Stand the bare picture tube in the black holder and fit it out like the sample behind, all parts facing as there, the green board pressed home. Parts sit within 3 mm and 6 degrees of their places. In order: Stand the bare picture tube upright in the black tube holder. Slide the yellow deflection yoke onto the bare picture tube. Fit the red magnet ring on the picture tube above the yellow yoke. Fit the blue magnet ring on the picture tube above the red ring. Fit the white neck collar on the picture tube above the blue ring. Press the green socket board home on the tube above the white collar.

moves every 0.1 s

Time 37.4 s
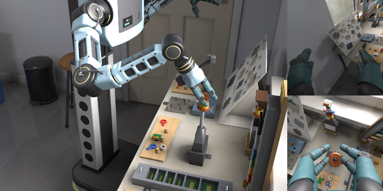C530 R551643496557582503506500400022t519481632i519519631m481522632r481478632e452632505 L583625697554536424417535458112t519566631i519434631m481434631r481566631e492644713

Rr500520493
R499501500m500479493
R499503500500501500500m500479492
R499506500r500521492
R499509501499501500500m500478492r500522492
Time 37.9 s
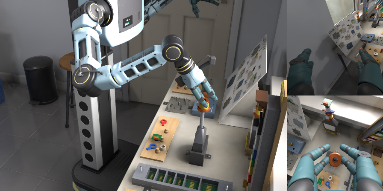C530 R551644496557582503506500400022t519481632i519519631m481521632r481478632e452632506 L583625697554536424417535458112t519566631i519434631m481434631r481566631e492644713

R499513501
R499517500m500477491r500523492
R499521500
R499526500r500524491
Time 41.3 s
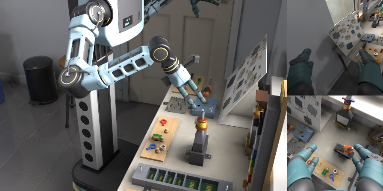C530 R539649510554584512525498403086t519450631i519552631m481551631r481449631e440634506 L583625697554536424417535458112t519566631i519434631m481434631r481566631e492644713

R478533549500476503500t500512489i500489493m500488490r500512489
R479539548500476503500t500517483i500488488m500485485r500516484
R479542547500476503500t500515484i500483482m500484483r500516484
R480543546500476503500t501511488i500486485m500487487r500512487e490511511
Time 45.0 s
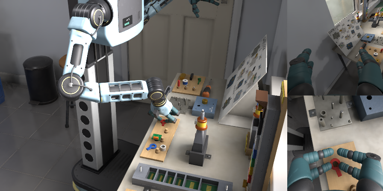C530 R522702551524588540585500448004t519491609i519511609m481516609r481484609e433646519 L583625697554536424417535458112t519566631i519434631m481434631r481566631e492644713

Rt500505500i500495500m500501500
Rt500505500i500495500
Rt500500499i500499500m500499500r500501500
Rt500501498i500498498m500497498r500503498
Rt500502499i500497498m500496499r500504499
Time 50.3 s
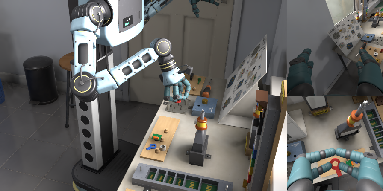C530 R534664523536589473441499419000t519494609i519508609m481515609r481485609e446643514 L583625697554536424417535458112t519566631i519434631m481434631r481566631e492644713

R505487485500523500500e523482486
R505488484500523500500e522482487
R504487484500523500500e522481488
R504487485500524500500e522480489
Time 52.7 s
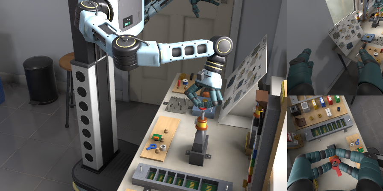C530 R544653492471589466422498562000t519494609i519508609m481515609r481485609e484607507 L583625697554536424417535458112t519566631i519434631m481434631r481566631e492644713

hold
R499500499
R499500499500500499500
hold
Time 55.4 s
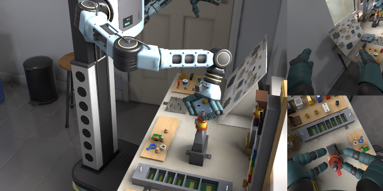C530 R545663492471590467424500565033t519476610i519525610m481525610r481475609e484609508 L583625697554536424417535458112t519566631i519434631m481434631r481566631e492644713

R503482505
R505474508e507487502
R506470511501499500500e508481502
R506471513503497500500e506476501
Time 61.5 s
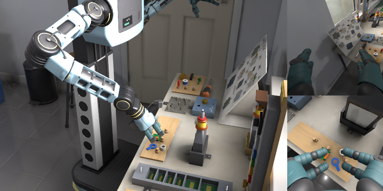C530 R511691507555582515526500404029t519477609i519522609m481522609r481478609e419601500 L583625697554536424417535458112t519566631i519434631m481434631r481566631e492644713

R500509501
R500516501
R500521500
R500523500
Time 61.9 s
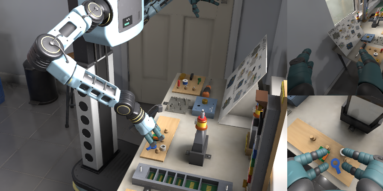C530 R512696507555582516527501404029t519477609i519522609m481522609r481478609e421604500 L583625697554536424417535458112t519566631i519434631m481434631r481566631e492644713

R500520500
R500514500
R499509500
hold
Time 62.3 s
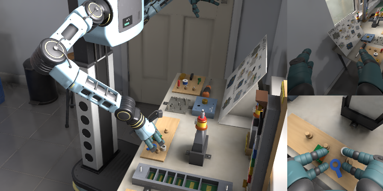C530 R512701507555582516527500404029t519477609i519522609m481522609r481478609e423607500 L583625697554536424417535458112t519566631i519434631m481434631r481566631e492644713

hold
hold
Rt500505500i500495500m500495500r500505500
hold
Ri500495500m500495500r500505500
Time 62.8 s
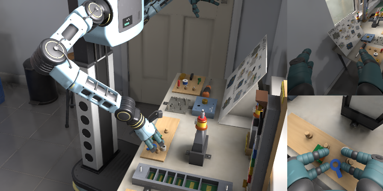C530 R512702507555582515526500404021t519482609i519519609m481518609r481481609e423607500 L583625697554536424417535458112t519566631i519434631m481434631r481566631e492644713

Rt500505500i500495500m500495500r500505500
Rt500505500i500495500m500495500r500505500
Ri500495500m500495500r500505500
Rt500505500i500495500m500495500r500505500
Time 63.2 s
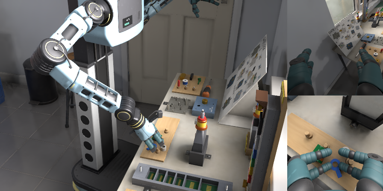C530 R512701507555582515526500404011t519487609i519514609m481515610r481485610e423607500 L583625697554536424417535458112t519566631i519434631m481434631r481566631e492644713

Rt500505500i500495500m500500499r500500499
Ri500495500m500500499r500500499
Rt500505500i500495500
Rt500505500i500495500
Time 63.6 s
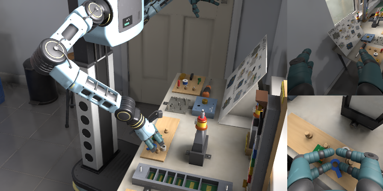C530 R512702507555582515526500404000t519492609i519508609m481515609r481485609e423607500 L583625697554536424417535458112t519566631i519434631m481434631r481566631e492644713

Ri500495500
Rt500500499i500499498m500497498r500503498
Ri500499498
Rt500501498i500497497m500495498r500505498
Rt500502499
Ri500498499
R499496500t500501500i500498499
R499491500
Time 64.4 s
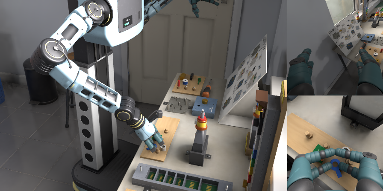C530 R512701507555582515526500404000t519494608i519506608m481515610r481485610e423607500 L583625697554536424417535458112t519566631i519434631m481434631r481566631e492644713

R500484500
R500479501
R500478500
R500479501
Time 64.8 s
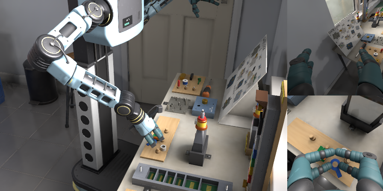C530 R512695507555582515526500404000t519493609i519506609m481515610r481485610e421604500 L583625697554536424417535458112t519566631i519434631m481434631r481566631e492644713

R500486500
hold
hold
hold
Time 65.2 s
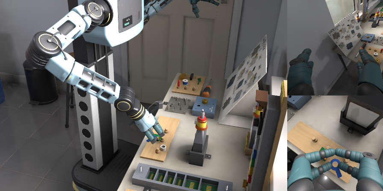C530 R512692507555582515526500404000t519493609i519506609m481515610r481485610e419602500 L583625697554536424417535458112t519566631i519434631m481434631r481566631e492644713

R501495500500499500500
R504489499500497500500
R509477499500494500500
R514467498500491500500
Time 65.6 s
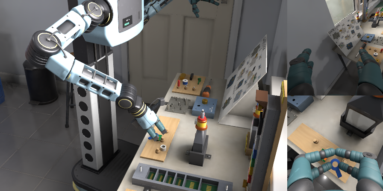C530 R514687507554582518531500405000t519493609i519506609m481515610r481485610e419601500 L583625697554536424417535458112t519566631i519434631m481434631r481566631e492644713

R520456497500487500500
R526449496500485499500
R531446495500484499500
R533446494500484499500
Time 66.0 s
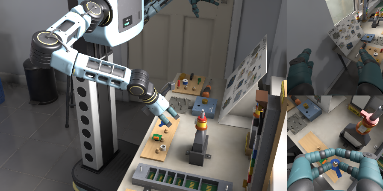C530 R523670505551582527547500412000t519493609i519506609m481515610r481485610e422601499 L583625697554536424417535458112t519566631i519434631m481434631r481566631e492644713

R535447494500484500500
R537450493499484499500
R541460493499484499500e547510492
R544471492500484499500i500499499
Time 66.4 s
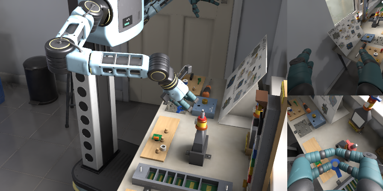C530 R536653503545582536563499422000t519493609i519506609m481515610r481485610e434605496 L583625697554536424417535458112t519566631i519434631m481434631r481566631e492644713

R544484492500485500500
R541494493500488500500
R532500495499491499500
R522503496499494499500i500498499
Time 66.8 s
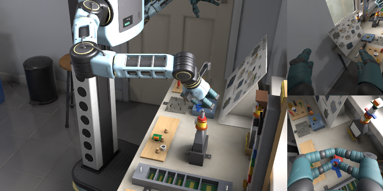C530 R550651500539582542574499433000t519493609i519507609m481515610r481485610e453608496 L583625697554536424417535458112t519566631i519434631m481434631r481566631e492644713

R511503498
hold
hold
hold
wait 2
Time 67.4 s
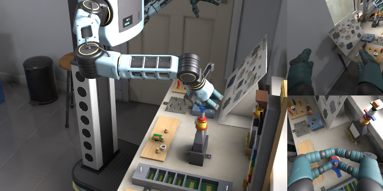C530 R552652500539582543575499434000t519493609i519507609m481515610r481485610e457609497 L583625697554536424417535458112t519566631i519434631m481434631r481566631e492644713

hold
hold
R498499500
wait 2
R499500500
hold
R499501500
R499503500500498501500
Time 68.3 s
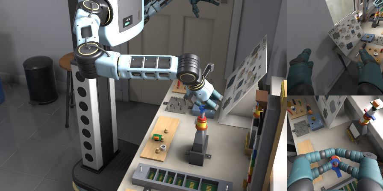C530 R552652500539582543575499434000t519493609i519507609m481515610r481485610e456609497 L583625697554536424417535458112t519566631i519434631m481434631r481566631e492644713

R499506500
R500509500499498501500
R499514500
R499518500
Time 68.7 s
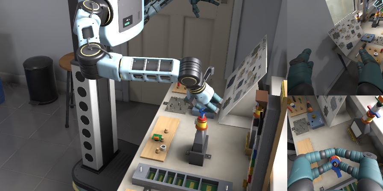C530 R552656500537583543576499436000t519493609i519507609m481515610r481485610e458610497 L583625697554536424417535458112t519566631i519434631m481434631r481566631e492644713

R499518500
R499515501
R499509501
R499505501
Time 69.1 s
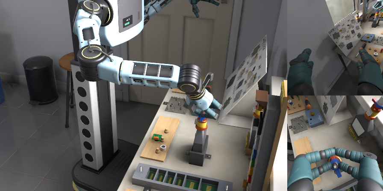C530 R552661500537583543576499436000t519493609i519507609m481515610r481485610e458612498 L583625697554536424417535458112t519566631i519434631m481434631r481566631e492644713

hold
R499500500
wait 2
Rt500499503i500500502m500497501r500503501
Rt500488514i500511514m500508512r500492512
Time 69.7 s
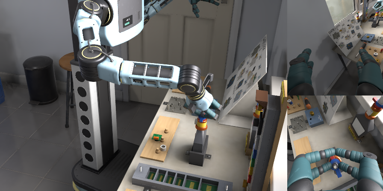C530 R552661500537583543576499436000t519493609i519507609m481515610r481485610e458612498 L583625697554536424417535458112t519566631i519434631m481434631r481566631e492644713

Rt500467523i500534524m500529522r500471522
Rt500450519i500552520m500545520r500455520
Rt500455509i500549510m500543511r500457511
Rm500527502r500474502
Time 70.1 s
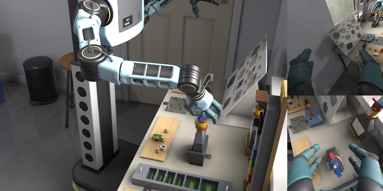C530 R552661500537583543576499436086t519448633i519549633m481551633r481449632e458612498 L583625697554536424417535458112t519566631i519434631m481434631r481566631e492644713

Ri500517498r500488499
Rt500494499m500507499r500493499
hold
R499497500
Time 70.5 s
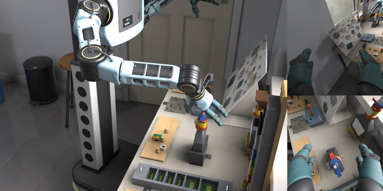C530 R552661500537583543576499436112t519435631i519566631m481565631r481435631e458612498 L583625697554536424417535458112t519566631i519434631m481434631r481566631e492644713

R498493498
R495486496
R492477493
R488471493500502500500
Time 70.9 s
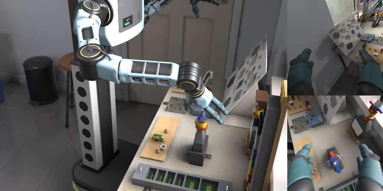C530 R551657499537583543576499435112t519434631i519566631m481566631r481434631e457610497 L583625697554536424417535458112t519566631i519434631m481434631r481566631e492644713

R483469493500505500500
R476473497501509500500t500512500i500488500m500488500r500512500
R468481501501514500500
R464492505501518500500t500511500m500489500r500511500
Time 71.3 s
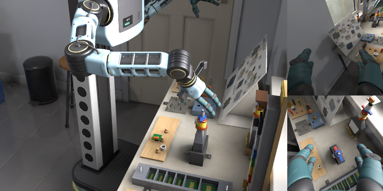C530 R544648497541582539570499428100t519443632i519559632m481559632r481442632e447606495 L583625697554536424417535458112t519566631i519434631m481434631r481566631e492644713

R464503507501521500500t500510499i500490499m500490499r500510499
R468515508501523500500t500511500i500490500m500490500r500511500
R473526507501524500500t500511500i500489500m500489500r500511500
R478534506501524500500t500512500i500489500m500489500r500512500
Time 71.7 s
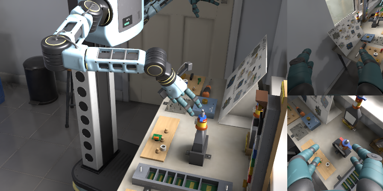C530 R533652499550582526548499412076t519455631i519547631m481547631r481453631e430602497 L583625697554536424417535458112t519566631i519434631m481434631r481566631e492644713

R481539504501524500500t500512500i500489500m500489500r500511500
R482541504500523500500t500512500i500489500m500489500r500511500
R482542504500523500500t500512500i500489500m500489500r500512500
R482542504500524500500t500512500i500488500m500488500r500512500
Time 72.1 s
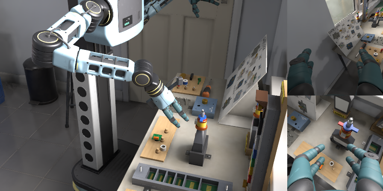C530 R526666500556582511521499402050t519469631i519535632m481535632r481466631e422600499 L583625697554536424417535458112t519566631i519434631m481434631r481566631e492644713

R482542504500524500500t500505500i500488500m500488500r500512500
R483540504501523499500t500504500i500494500m500494500r500506500
R485537504501521499500t500502500i500494500m500494500r500505500
R487530503500518499500t500505499i500495498m500495498r500505498
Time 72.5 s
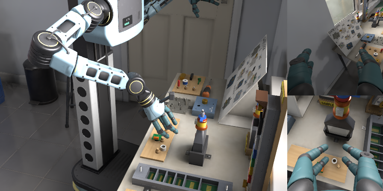C530 R521680501557582496493500400033t519476631i519526632m481525632r481476631e421601500 L583625697554536424417535458112t519566631i519434631m481434631r481566631e492644713

R491522503500513500500t500501499i500498499m500498499r500502499
R494513502500508500500t499500500i500499500m500499500r500501500
Rt500499501
hold
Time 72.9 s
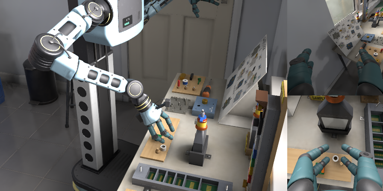C530 R518686502557582489481500402029t518478631i519523631m481523631r481478631e421603500 L583625697554536424417535458112t519566631i519434631m481434631r481566631e492644713

hold
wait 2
R499505499
R499510499
R500517499
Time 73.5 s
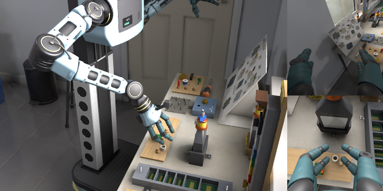C530 R518688501556582489481500402029t519478632i519523631m481523631r481478631e422604500 L583625697554536424417535458112t519566631i519434631m481434631r481566631e492644713

R500522499499500500500
R500523499
R499521500
R499515501
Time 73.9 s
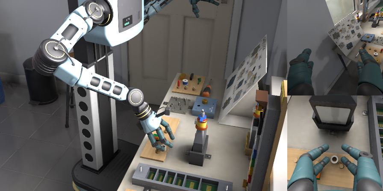C530 R518695501556582488481499402029t519478632i519523631m481523631r481478631e424608499 L583625697554536424417535458112t519566631i519434631m481434631r481566631e492644713

R499509501
hold
R499502500
hold
Rt500506500i500494500m500494500r500505500
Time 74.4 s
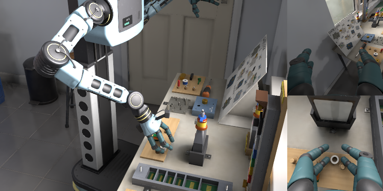C530 R518698501556582488481499402029t519478632i519523631m481523631r481478631e425610500 L583625697554536424417535458112t519566631i519434631m481434631r481566631e492644713

hold
Rt500506500i500494500r500505500
Rt500505500i500494500m500494500r500506500
Rr500506500
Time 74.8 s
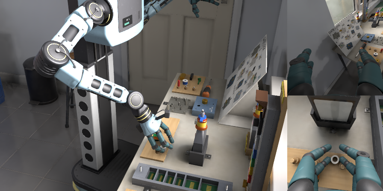C530 R518698501556582488481499402016t519485632i519517631m481518632r481482631e425609500 L583625697554536424417535458112t519566631i519434631m481434631r481566631e492644713

Rt500505498i500494498m500493498r500506498
Rt500500499i500499499m500495499r500504499
R500501500
R500498500i500501501m500494499r500504500
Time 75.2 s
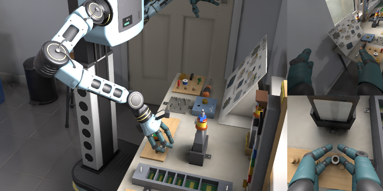C530 R518697501556582488481499402011t519486631i519513630m481517632r481484631e425609500 L583625697554536424417535458112t519566631i519434631m481434631r481566631e492644713

R500494500
R500488500m500493498r500505499
R499481500m500493498r500506498
R499477501m500493498r500507498
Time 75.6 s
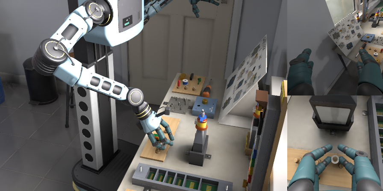C530 R518693501556582488481499402012t519486631i519514631m481516632r481483632e424608499 L583625697554536424417535458112t519566631i519434631m481434631r481566631e492644713

R499478501m500492498
R500483500r500508498
R500490500m500491497
Rr500509497
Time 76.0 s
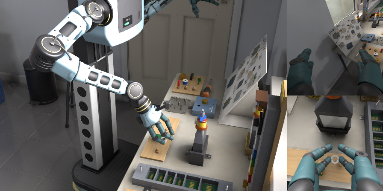C530 R518688501556582488481499402012t519486631i519514631m481516632r481483632e422604500 L583625697554536424417535458112t519566631i519434631m481434631r481566631e492644713

Rr500510497
Rm500490497
Rm500490496r500511496
R501497500
R503491500m500489496r500511496
R508480499501501500500r500512496
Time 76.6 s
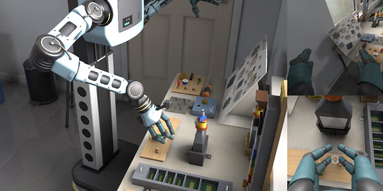C530 R519687501556582488481499402012t519486631i519514631m481516632r481484632e422604500 L583625697554536424417535458112t519566631i519434631m481434631r481566631e492644713

R513467498501502500500m500488495r500512495
R518454496501503500500r500513495
R522444496501504500500
R524438496501504500500m500487495r500513495
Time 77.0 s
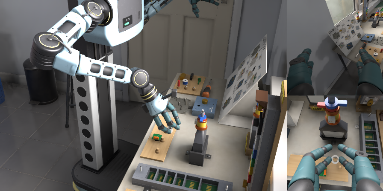C530 R524673500556582487477501403012t519486631i519514631m481516632r481484632e422602499 L583625697554536424417535458112t519566631i519434631m481434631r481566631e492644713

R526436496501504500500
R529440495501503500500m500486495r500514494e521499493
R534449494500503500500
R539464493500503500500r500515494
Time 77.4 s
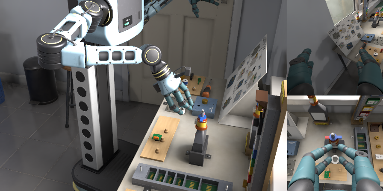C530 R535652498555582486473501404012t519486631i519514631m481516632r481485632e429602497 L583625697554536424417535458112t519566631i519434631m481434631r481566631e492644713

R543481493501504500500m500485494r500515494
R540493493
R531500495m500484494
R519502497499501499500m500484493r500516493
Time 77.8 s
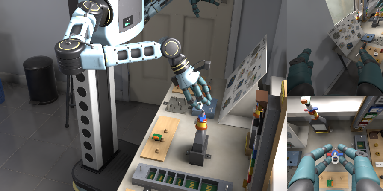C530 R548647495554583485470503405012t519486631i519514631m481516632r481485632e443606495 L583625697554536424417535458112t519566631i519434631m481434631r481566631e492644713

R509502499499501499500m500483493
hold
Rr500517493
Rm500482493
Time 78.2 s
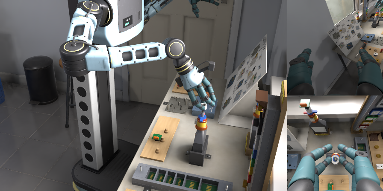C530 R551648495554583484469502405012t519486631i519514631m481516632r481485631e445607495 L583625697554536424417535458112t519566631i519434631m481434631r481566631e492644713

hold
R499500499
R498502500499500500500m500481492r500518492
R498505500498500500500
R498508500m500480492
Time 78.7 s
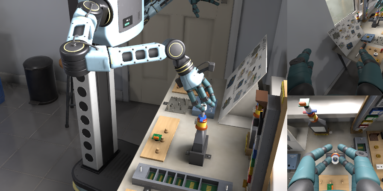C530 R551649495554582483469501405012t519486631i519514631m481516632r481485631e445607495 L583625697554536424417535458112t519566631i519434631m481434631r481566631e492644713

R499511500r500519492
R499514500m500480491
R498515500m500479491
R498512500r500520492
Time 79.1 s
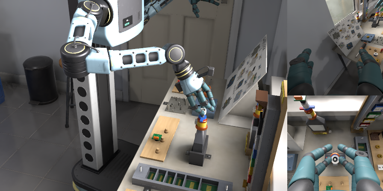C530 R551653495554582483469500405012t519486631i519514631m481516632r481485631e445608496 L583625697554536424417535458112t519566631i519434631m481434631r481566631e492644713

R499508500
Rr500520491
Rm500478491r500521491
Rm500478490
